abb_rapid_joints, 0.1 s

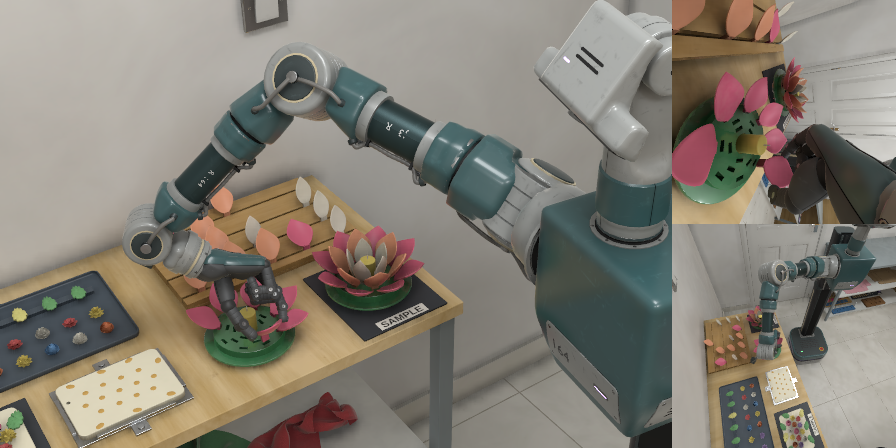R joints -57 124 7 76 -38 100 -43, 337 -429 67, -19 61 -76, -96 -27 2, 27, tips 15 18 124, 15 75 126, 6 45 64, -10 42 57, -22 41 52. Torso joints 663. Base. Camera 659 681 1035, -30 -76 -57, -91 40 -5
MoveAbsJ [-56.6,124.4,6.6,75.8,-37.6,99.7,-43.4], vmax, fine, tool0;
g_MoveTo 26.7;
Set_thumb [14.9,18.0,124.1];
Set_index [15.4,74.8,125.5];
Set_middle [6.4,44.6,64.0];
Set_ring [-9.8,41.5,57.4];
Set_little [-21.8,41.4,51.8];
Set_torso [662.6];
Set_base [0.0,0.0,0.0];

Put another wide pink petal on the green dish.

MoveAbsJ [-57.0,124.3,6.7,76.1,-37.8,98.6,-43.2], vmax, fine, tool0;
g_MoveTo 11.5;
Set_thumb [15.0,25.6,123.1];
Set_index [16.0,67.4,124.6];
Set_middle [6.4,44.7,64.0];
Set_ring [-9.9,40.9,58.0];
Set_little [-21.5,41.4,51.7];
